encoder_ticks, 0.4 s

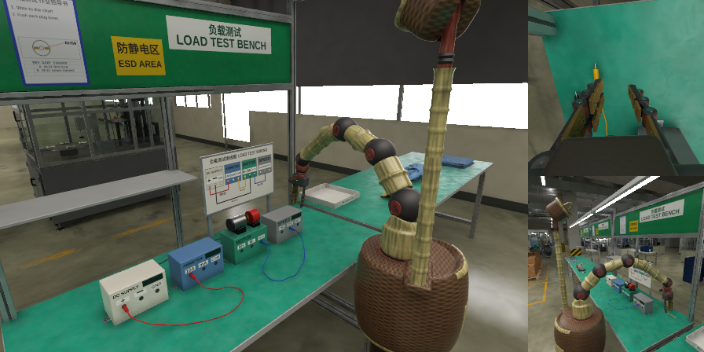R joints 38 42 21 64 3 47 70, 642 -461 91, 12 -5 -99, -93 34 -13, 43. Torso joints 213. Base. Camera 1 1168 785, 45 -85 -29, -89 -46 -3
2479,2521,2282,2772,2082,2578,2849,43,213,0,0,2048

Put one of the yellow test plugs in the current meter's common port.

2459,2701,2202,2593,2053,2709,2887,43,213,0,0,2048
